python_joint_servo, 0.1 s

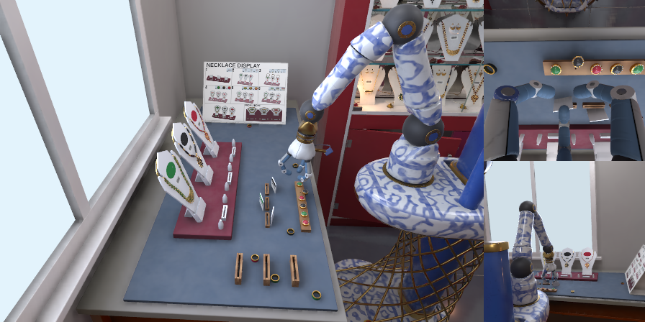R joints -10 20 -15 130 13 24 -75, 432 -19 939, 12 0 -99, 50 86 6, 32, tips 0 -24 132, 21 12 133, -21 12 133. Torso joints 585. Base. Camera 563 904 1602, 5 -83 -55, -100 -6 -1
arm.servo_j([-0.182, 0.354, -0.263, 2.268, 0.233, 0.424, -1.306])
arm.gripper.move(0.032)
arm.move_thumb(0.000, -0.024, 0.132)
arm.move_index(0.021, 0.012, 0.133)
arm.move_middle(-0.021, 0.012, 0.133)
torso.move(0.585)
base.move(0.000, 0.000, 0.000)

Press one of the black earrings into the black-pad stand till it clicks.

arm.servo_j([-0.258, 0.356, -0.281, 2.291, 0.195, 0.492, -1.214])
arm.gripper.move(0.031)
arm.move_middle(-0.020, 0.012, 0.133)
